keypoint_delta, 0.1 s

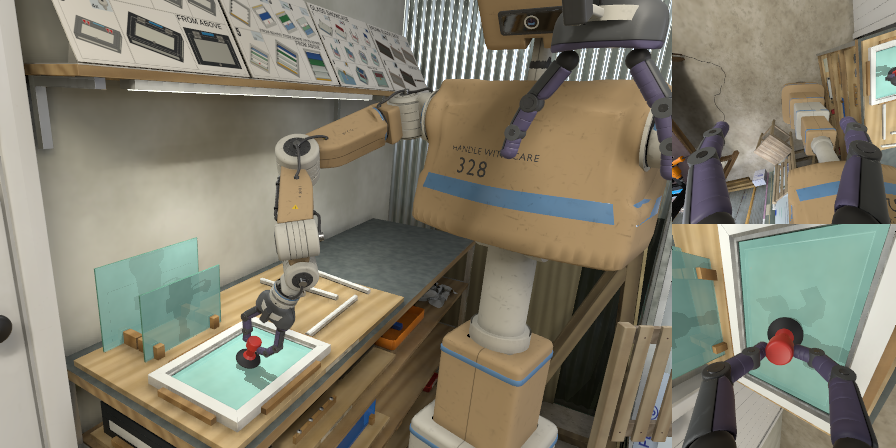R -152 523 849, -41 87 25, 76 48 -44, 24, tips 0 -25 147, 0 16 144. L 247 43 441, 0 100 0, -70 0 72, 126, tips 0 75 146, 0 -74 147. Base. Camera 607, 1 28 96, 100 -4 0

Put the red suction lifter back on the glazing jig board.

R492483523517511491494495504t500533485i500464479 L500500500500500499500500499 B500500500
